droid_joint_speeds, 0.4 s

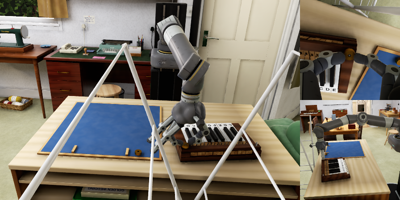R joints 6 73 32 36 -58 91 62, 825 45 68, 0 0 -100, 24 -97 0, 16, tips 0 -22 158, 30 122 159, 0 18 160, -30 122 159. Torso joints 787. Base. Camera 1553 -66 570, -91 -3 -42, -4 100 3

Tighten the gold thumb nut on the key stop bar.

[-0.02, -0.03, -0.09, 0.04, 0.11, -0.03, 1.77, 0.99, 0.000, 0.009, -0.002, 0.000, -0.024, 0.016, 0.000, -0.011, -0.005, 0.000, -0.022, 0.017, -0.001, 0.000, 0.000, 0.000]
